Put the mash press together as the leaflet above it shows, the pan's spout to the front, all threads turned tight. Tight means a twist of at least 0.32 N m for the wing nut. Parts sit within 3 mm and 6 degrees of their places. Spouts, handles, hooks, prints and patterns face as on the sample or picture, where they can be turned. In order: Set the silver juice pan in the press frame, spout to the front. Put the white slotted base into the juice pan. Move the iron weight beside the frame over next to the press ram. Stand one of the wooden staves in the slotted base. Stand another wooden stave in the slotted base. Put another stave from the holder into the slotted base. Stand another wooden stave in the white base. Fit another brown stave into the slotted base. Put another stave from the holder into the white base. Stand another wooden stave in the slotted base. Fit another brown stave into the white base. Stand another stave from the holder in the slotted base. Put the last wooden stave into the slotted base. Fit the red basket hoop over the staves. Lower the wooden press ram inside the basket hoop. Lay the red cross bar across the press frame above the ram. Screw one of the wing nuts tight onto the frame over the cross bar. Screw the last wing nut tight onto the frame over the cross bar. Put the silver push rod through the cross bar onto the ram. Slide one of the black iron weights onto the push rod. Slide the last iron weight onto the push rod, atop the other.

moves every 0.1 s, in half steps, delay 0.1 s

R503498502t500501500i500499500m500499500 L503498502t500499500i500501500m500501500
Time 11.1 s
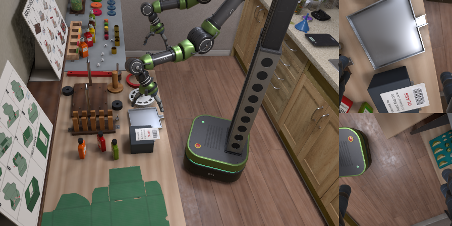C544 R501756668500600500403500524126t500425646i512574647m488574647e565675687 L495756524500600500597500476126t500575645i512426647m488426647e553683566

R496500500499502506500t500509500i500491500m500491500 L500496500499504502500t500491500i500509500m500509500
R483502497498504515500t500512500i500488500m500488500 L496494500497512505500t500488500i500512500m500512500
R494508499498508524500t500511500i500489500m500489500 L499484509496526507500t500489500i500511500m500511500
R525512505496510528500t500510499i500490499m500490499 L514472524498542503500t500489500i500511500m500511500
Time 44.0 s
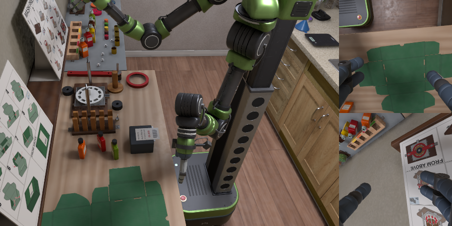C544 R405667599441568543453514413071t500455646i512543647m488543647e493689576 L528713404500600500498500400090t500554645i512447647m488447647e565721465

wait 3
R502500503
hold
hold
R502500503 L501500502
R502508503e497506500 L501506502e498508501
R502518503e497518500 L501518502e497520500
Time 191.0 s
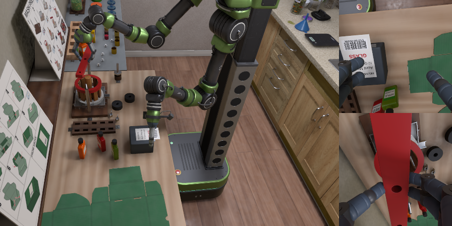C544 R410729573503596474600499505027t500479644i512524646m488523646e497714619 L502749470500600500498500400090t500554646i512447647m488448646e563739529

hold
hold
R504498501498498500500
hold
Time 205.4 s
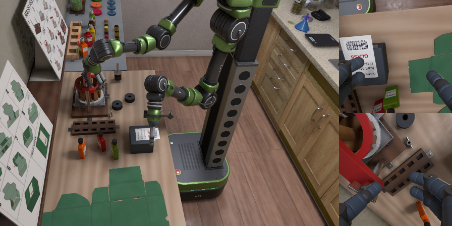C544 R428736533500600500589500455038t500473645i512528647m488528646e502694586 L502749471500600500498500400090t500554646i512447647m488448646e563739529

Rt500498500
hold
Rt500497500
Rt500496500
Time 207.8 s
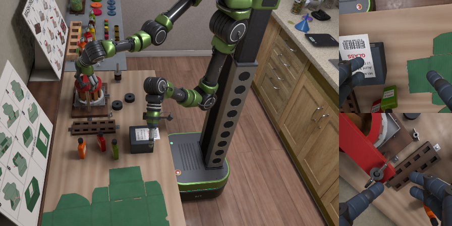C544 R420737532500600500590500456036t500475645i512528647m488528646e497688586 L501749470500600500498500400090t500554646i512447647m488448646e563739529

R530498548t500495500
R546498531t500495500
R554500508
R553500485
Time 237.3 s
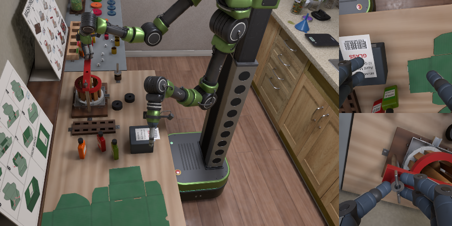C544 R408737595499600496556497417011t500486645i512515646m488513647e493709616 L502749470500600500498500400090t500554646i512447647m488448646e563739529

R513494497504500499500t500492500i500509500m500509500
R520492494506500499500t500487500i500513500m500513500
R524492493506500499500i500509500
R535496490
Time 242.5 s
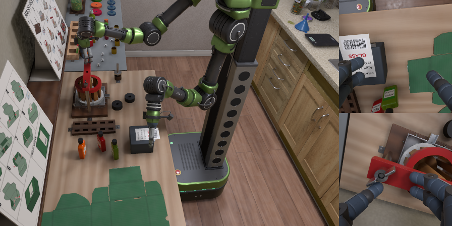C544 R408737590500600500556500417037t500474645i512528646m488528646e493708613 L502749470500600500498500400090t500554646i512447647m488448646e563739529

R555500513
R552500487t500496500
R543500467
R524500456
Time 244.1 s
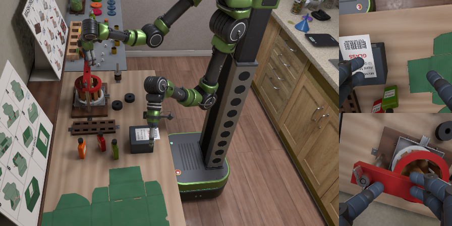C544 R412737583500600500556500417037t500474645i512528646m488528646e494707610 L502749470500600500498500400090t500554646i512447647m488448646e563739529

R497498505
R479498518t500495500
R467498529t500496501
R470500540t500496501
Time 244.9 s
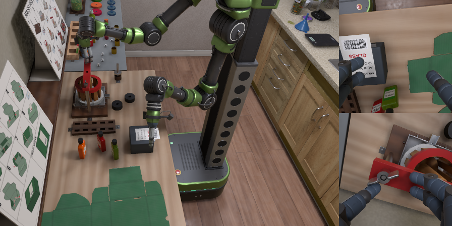C544 R408737590500600500556500417041t500470645i512528646m488528646e492706613 L501749470500600500498500400090t500554646i512447647m488448646e563739529

R521498515
Rt500499500
hold
hold
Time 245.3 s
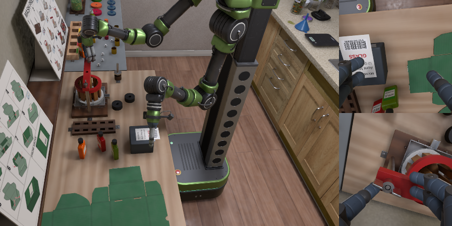C544 R411737592499600500556500417042t500469646i512528646m488528646e494709614 L502749470500600500498500400090t500554646i512447647m488448646e563739529

R505498505t500500501
R511498505
R519498504
R524500501t500500499
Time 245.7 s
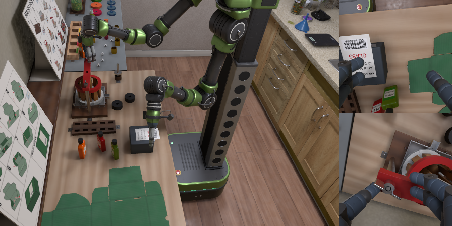C544 R411737593499600500556500417041t500470646i512528646m488528646e495710614 L502749470500600500498500400090t500554646i512447647m488448646e563739529

R525500500t500500499
R521498499
hold
Rt500502499
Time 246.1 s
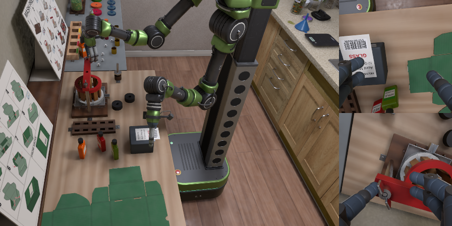C544 R414737592499600500556500417042t500469646i512528646m488528646e497712615 L502749470500600500498500400090t500554646i512447647m488448646e563739529

hold
Rt500503499
Rt500503500
Rt500503500
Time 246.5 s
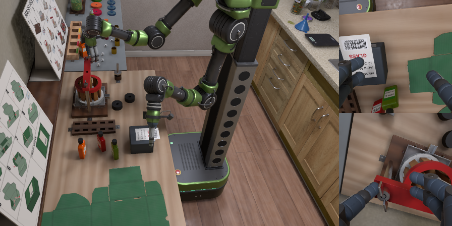C544 R415737592499600500556500417041t500469645i512528646m488528646e497712615 L502749470500600500498500400090t500554646i512447647m488448646e563739529

R509498496t500503500
R515498489t500503500
R518498484
R517498481t500504499
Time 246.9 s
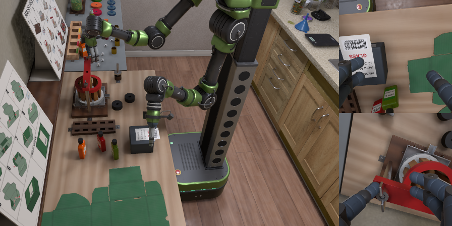C544 R415737592499600500556500417041t500470646i512528646m488528646e497712614 L502749470500600500498500400090t500554646i512447647m488448646e563739529

R512498484
Rt500505499
hold
Rt500505499
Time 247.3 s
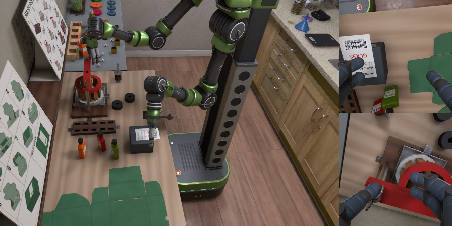C544 R417737590499600500555500417041t500470646i512528646m488528646e498713613 L502749471500600500498500400090t500554646i512447647m488448646e563739529

hold
Rt500506499
R504498493
R503498486
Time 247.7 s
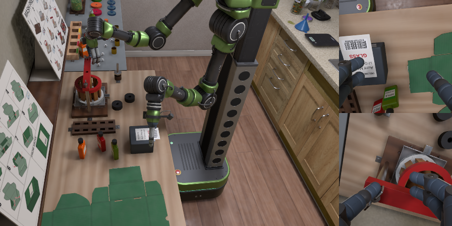C544 R417737590499600500555500417041t500470645i512528646m488528646e498712613 L502749471500600500498500400090t500554646i512447647m488448646e563739529

R501498478
R496498474
R495498478
R495498485
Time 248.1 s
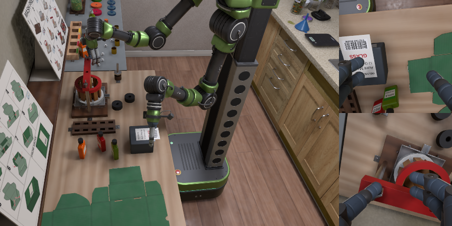C544 R417737587500600500555500417038t500472645i512528646m488528646e498711612 L502749471500600500498500400090t500554646i512447647m488448646e563739529

Rt500503500
hold
Rt500501500
Rt500499500
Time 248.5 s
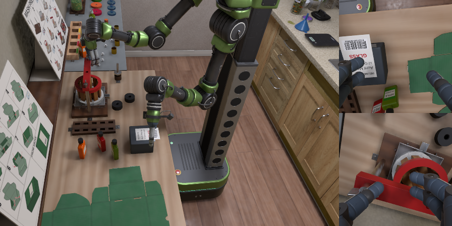C544 R416737585500600500555500417036t500475645i512528646m488528646e497710611 L502749470500600500498500400090t500554646i512447647m488448646e563739529

hold
R495498497t500498500
R487498493
R482498490t500497500
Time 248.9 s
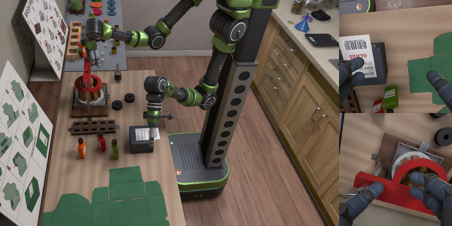C544 R416737585500600500555500417037t500474645i512528646m488528646e497710611 L502749470500600500498500400090t500554646i512447647m488448646e563739529

R478498491t500496500
R479498493
R481498494t500496501
Rt500495501
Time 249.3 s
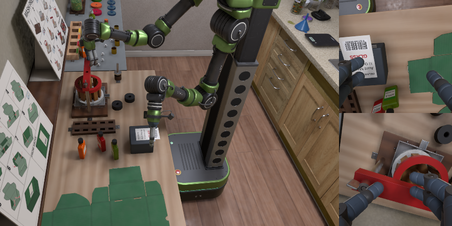C544 R415737585500600500554500416036t500474644i512528646m488528646e495708610 L502749471500600500498500400090t500554646i512447647m488448646e563739529

Rt500494501
Rt500493501
Rt500492502
Rt500492502
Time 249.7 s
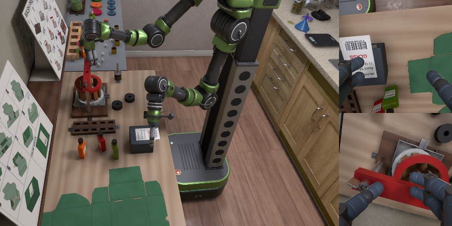C544 R415737584500600500554500416037t500474645i512528646m488528646e495707610 L502749471500600500498500400090t500554646i512447647m488448646e563739529

R498502500t500491502
R514506503
R517494506t500492501
R515476506t500493501
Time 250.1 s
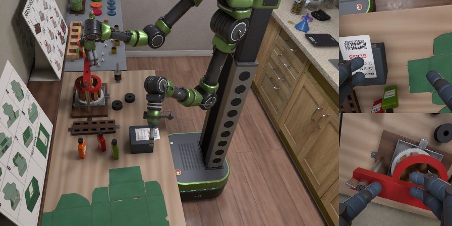C544 R415737584499600500554501416041t500470646i512528646m488528646e496708610 L502749470500600500498500400090t500554646i512447647m488448646e563739529

R511454507
R510442509t500494500i500502500m500503500
R518460519500498500500t500494499i500508500m500509500
R531490534500496500500t500497499
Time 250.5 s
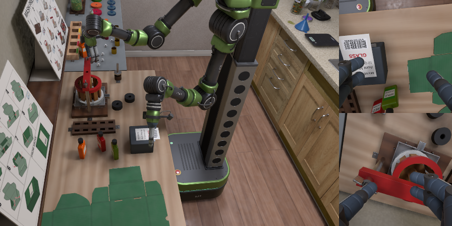C544 R417731585499600500555500417048t500463646i512529646m488529646e496709610 L502749470500600500498500400090t500554646i512447647m488448646e563739529

R545526553t500500499
R557552573500496500500
R565570585500494498500
R568580589500494500500
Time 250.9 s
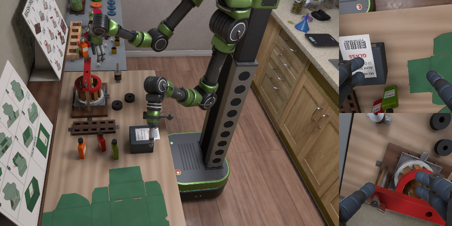C544 R424735593499600500557501418057t500462645i512536646m488536646e501716615 L502749470500600500498500400090t500554646i512447647m488448646e563739529

R570584590500494500500
R570586590500494500500
R568586588500494500500
R567588585500494498500
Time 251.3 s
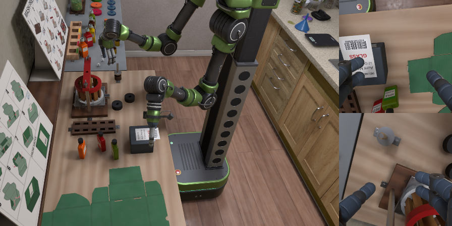C544 R435749608499600500560500420057t500462645i512536646m488536646e515728626 L502749470500600500498500400090t500554646i512447647m488448646e563739529

R557586575
R544580557500496500500
R528560537
hold
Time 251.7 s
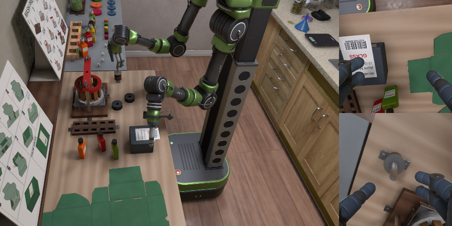C544 R444763619500600500562500422057t500462645i512536646m488536646e530735634 L502749471500600500498500400090t500554646i512447647m488448646e563739529

R506512508
hold
hold
hold
R502512500500500498500
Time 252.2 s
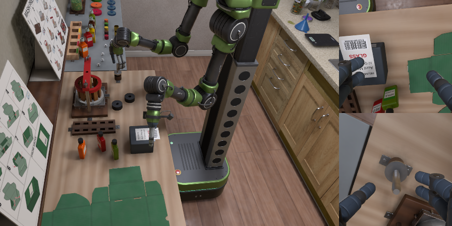C544 R445766621499600500563500422057t500462645i512536646m488536646e533736636 L502749470500600500498500400090t500554646i512447647m488448646e563739529

R504524501500498498500
R504536501
R503540503
R502540502
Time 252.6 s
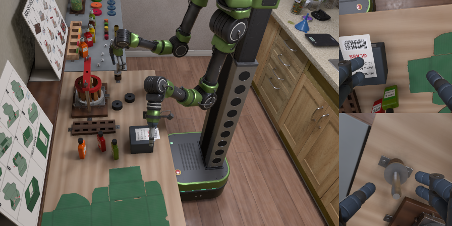C544 R445769621500600500563500422057t500462645i512536646m488536646e534737636 L502749470500600500498500400090t500554646i512447647m488448646e563739529

R502540502
R502538500
R502536500
R502526500
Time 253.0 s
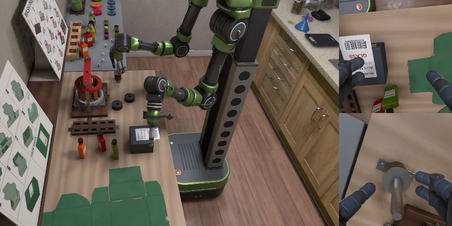C544 R445776621501600500563500423057t500462645i512536646m488536646e535737637 L502749470500600500498500400090t500554646i512447647m488448646e563739529

hold
hold
Rt500504500i500496500m500496500
Rt500505500i500495500m500495500
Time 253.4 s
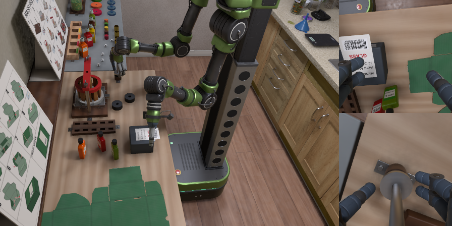C544 R445779621500600500563500423057t500462645i512536646m488536646e536737637 L502749470500600500498500400090t500554646i512447647m488448646e563739529

Rt500505500
Rt500505500i500496500m500495500
Rt500505500i500495500m500495500
Rt500505500m500495500
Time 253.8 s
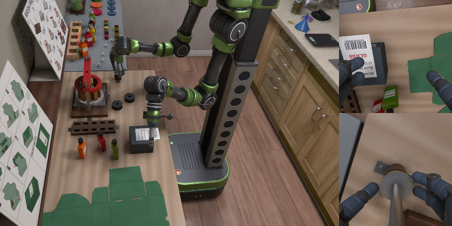C544 R445779621500600500563500423046t500468645i512531646m488532646e536737637 L502749470500600500498500400090t500554646i512447647m488448646e563739529

Rt500505500i500496500m500495500
Rt500501500i500500501m500499500
Rt500506498i500496499m500496499
Rt500512497i500491498m500491498
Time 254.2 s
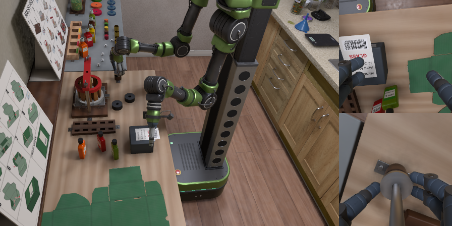C544 R445779621500600500563500423041t500471646i512529647m488528647e536737637 L502749470500600500498500400090t500554646i512447647m488448646e563739529

R502496502t500515496i500488497m500488497
R501480502t500514496
R502460500t500514496i500487497m500487497
R502448500
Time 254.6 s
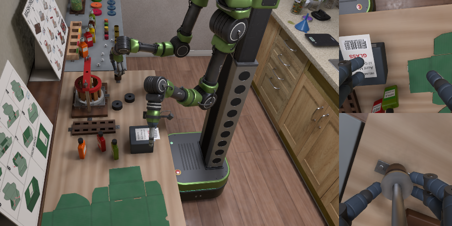C544 R445778621500600500563500423038t500473645i512528646m488528647e536737637 L502749470500600500498500400090t500554646i512447647m488448646e563739529

R502444500t500514496
R502460500
hold
hold
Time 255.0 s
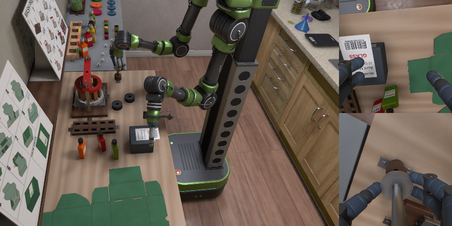C544 R445770621500600500563500423037t500473645i512528646m488528647e534737637 L502749470500600500498500400090t500554646i512447647m488448646e563739529

hold
hold
R494476482500490500500
R484452461500478500500
R471426438500464500500
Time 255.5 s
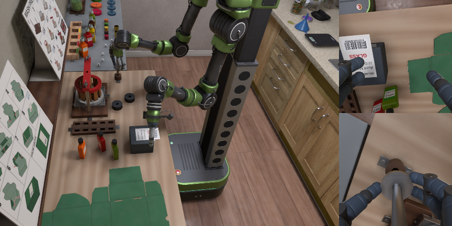C544 R444768620500600500565500424037t500473645i512528646m488528647e534737636 L502749471500600500498500400090t500554646i512447647m488448646e563739529

R463414422500456500500
R459408412500450500500
R456408408498448500500
R454406407498446500500
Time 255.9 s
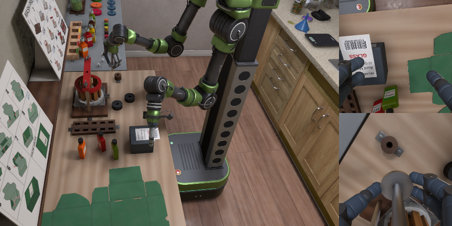C544 R438755607501600501582500442037t500473645i512528646m488528647e526733631 L502749470500600500498500400090t500554646i512447647m488448646e563739529

R454406407498446500500
R452406407498448500500
R452406407498448500500
R448408406498448500500
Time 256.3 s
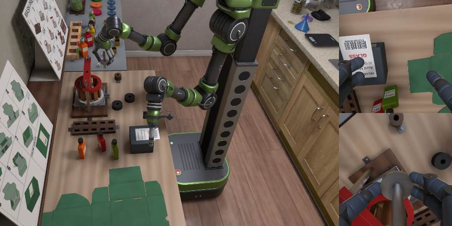C544 R430740591501600500595499470037t500473645i512528646m488528647e514727623 L502749470500600500498500400090t500554646i512447647m488448646e563739529

R448412406498448500500
R443426411498450500500
R441448419498454500500
R444480432498462500500
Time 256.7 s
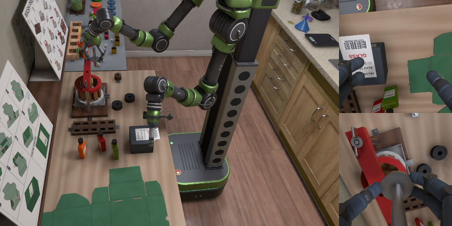C544 R420726576502600501600498499037t500473645i512528646m488528647e503716614 L502749470500600500498500400090t500554646i512447647m488448646e563739529

R451506446498470500500
R468516468
hold
R497504497500498502500
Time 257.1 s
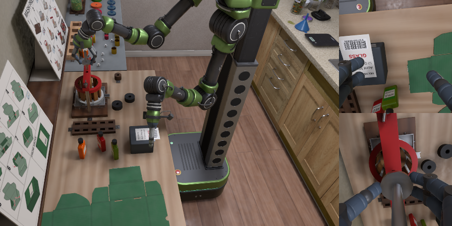C544 R413727567503600501599497515037t500473645i512528646m488528647e496708609 L502749470500600500498500400090t500554646i512447647m488448646e563739529

hold
hold
hold
R502504502
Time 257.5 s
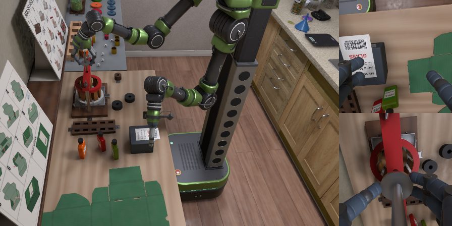C544 R412727566502600501599498515037t500473645i512528646m488528647e496708609 L502749470500600500498500400090t500554646i512447647m488448646e563739529

R501510502500498502500
R501514502
R503514503
R501512502
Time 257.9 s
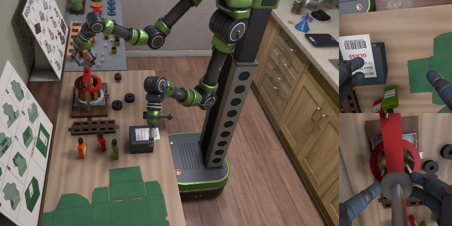C544 R412729566502600501599498516037t500473645i512528646m488528647e496709609 L502749470500600500498500400090t500554646i512447647m488448646e563739529

R503514503
hold
hold
R501500502
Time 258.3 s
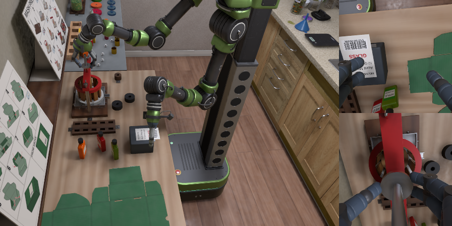C544 R412731566501600501599498516037t500473645i512528646m488528647e497710610 L502749470500600500498500400090t500554646i512447647m488448646e563739529

hold
hold
R501516502
R502532502
R503540503
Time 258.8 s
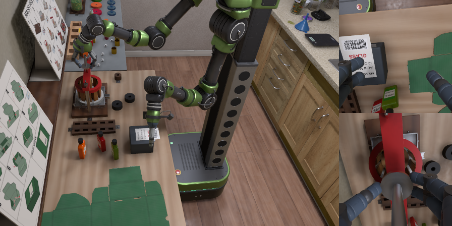C544 R412733566501600501599499516037t500473645i512528646m488528647e497710610 L502749470500600500498500400090t500554646i512447647m488448646e563739529

R502530502
hold
R502504502t500510498i500490498m500490498
Rt500503499i500497499m500497499
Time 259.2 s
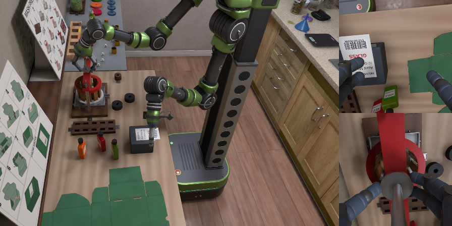C544 R412737566501600501599499516038t500473645i512528646m488528647e499711610 L502749470500600500498500400090t500554646i512447647m488448646e563739529

R503498503t500499500i500501500m500501500
Rt500498500i500502500m500502500
Rt500497500i500503500m500503500
R501496502t500496500i500504500m500504500
R501492502t500495500i500505500m500505500
R501474502
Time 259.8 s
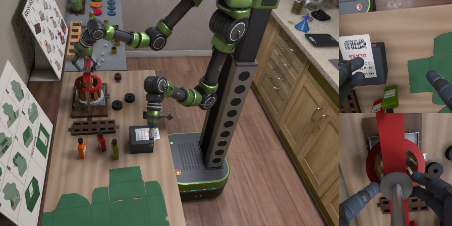C544 R412737566501600501599498516046t500468645i512531646m488532647e499712610 L502749470500600500498500400090t500554646i512447647m488448646e563739529

R503458503
R501442504
R501438504
R502438502
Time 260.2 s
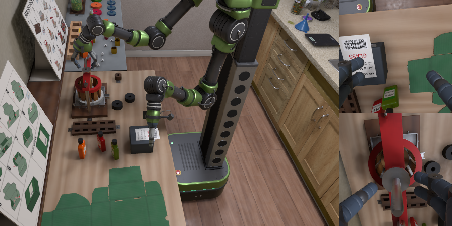C544 R412731566501600501599499516052t500465645i512534646m488534647e498710610 L502749470500600500498500400090t500554646i512447647m488448646e563739529

R505444497t500495500i500504500m500504500
R511462480498496500500t500490500i500510500m500509500
R523488462498492500500i500509500m500509500
R542512458498488500500
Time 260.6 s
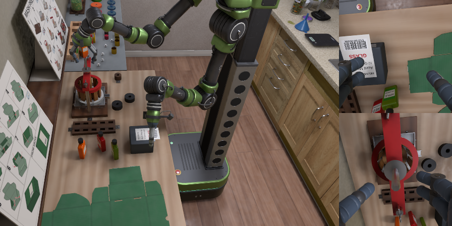C544 R413723565501600500599499517063t500459645i512540647m488540647e495707608 L502749470500600500498500400090t500554646i512447647m488448646e563739529

R561528467498486500500
R584544484496484499500
R600556503497484497500
R606572520497484495500
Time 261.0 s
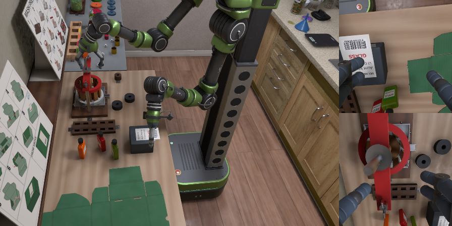C544 R423728559502600499597499525071t500456645i512543646m488544647e501711607 L502749470500600500498500400090t500554646i512447647m488448646e563739529

R603584532497486495500
R594594536497488493500
R584602538499488494500
R577606540500488492500
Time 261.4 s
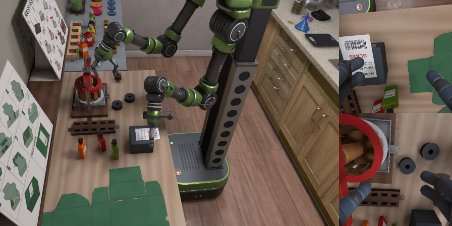C544 R439742564504600498595497532071t500455645i512544646m488544647e514724614 L502749470500600500498500400090t500554646i512447647m488448646e563739529

R575608540500488492500
R575608542500490492500
R575608540499490496500
R578606536500492502500
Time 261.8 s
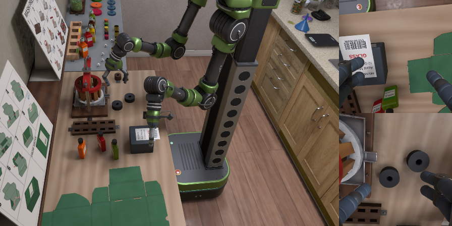C544 R452760570509600498592493538071t500455645i512544646m488544647e527733624 L502749470500600500498500400090t500554646i512447647m488448646e563739529

R580602529502494511500
R573590521503498515500
R561576512502500517500
R537548507
